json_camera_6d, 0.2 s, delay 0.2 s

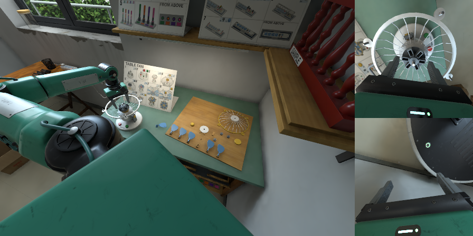R 119 977 520, -1 65 76, -8 -76 65, 110. L -337 -87 771, 0 66 75, -77 48 -42, 70. Base. Head 46 49. Camera 1471, 0 -66 -75
{"right": {"position": [0.119, 0.977, 0.520], "rotation": [-0.997, 0.056, -0.059, -0.081, -0.755, 0.651], "gripper": 0.110}, "left": {"position": [-0.337, -0.087, 0.771], "rotation": [0.643, 0.574, -0.506, -0.766, 0.483, -0.425], "gripper": 0.070}, "base": [0.000, 0.000, 0.000], "head": [0.800, 0.848]}

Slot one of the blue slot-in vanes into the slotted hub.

{"right": {"position": [0.118, 0.978, 0.520], "rotation": [-0.997, 0.056, -0.059, -0.081, -0.756, 0.650], "gripper": 0.110}, "left": {"position": [-0.298, -0.113, 0.731], "rotation": [0.784, 0.459, -0.419, -0.621, 0.557, -0.551], "gripper": 0.052}, "base": [0.000, 0.000, 0.000], "head": [0.799, 0.849]}
